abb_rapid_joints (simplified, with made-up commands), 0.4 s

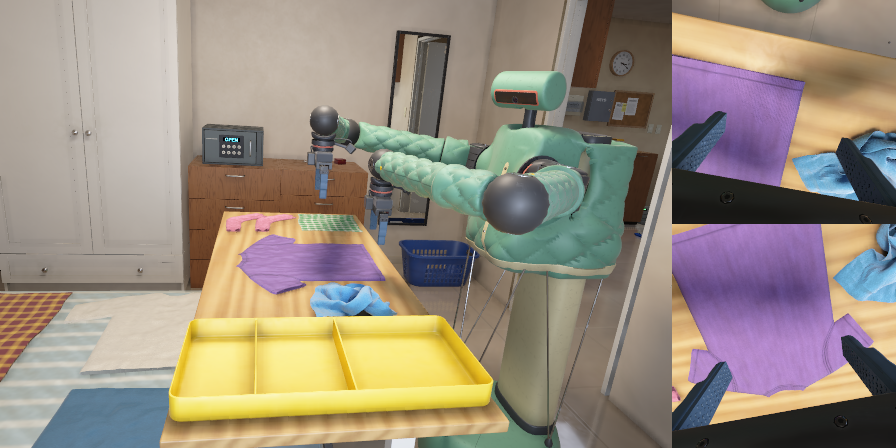R joints 97 23 -84 99 -82 98 -103, 738 52 254, 0 0 -100, 0 100 0, 110. L joints 98 51 -94 131 96 -84 78, 572 142 149, -2 -7 -100, 3 100 -7, 110. Torso joints 617. Base. Camera 916 1414 546, -16 -95 -28, -99 15 7
T_ROB_R: MoveAbsJ [97.2,23.3,-83.6,99.1,-82.4,98.0,-103.3], v10, fine, tool0;
T_ROB_R: g_MoveTo 110.0;
T_ROB_L: MoveAbsJ [97.7,51.0,-93.9,130.7,96.3,-84.4,77.7], v10, fine, tool0;
T_ROB_L: g_MoveTo 110.0;
Set_torso [617.0];
Set_base [0.0,0.0,0.0];

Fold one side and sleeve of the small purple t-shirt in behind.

T_ROB_R: MoveAbsJ [97.1,23.3,-83.6,99.1,-82.5,97.9,-103.3], v10, fine, tool0;
T_ROB_L: MoveAbsJ [101.2,50.1,-98.0,131.3,96.0,-83.7,79.8], v50, fine, tool0;
Set_torso [618.5];
Set_base [0.0,0.2,0.0];
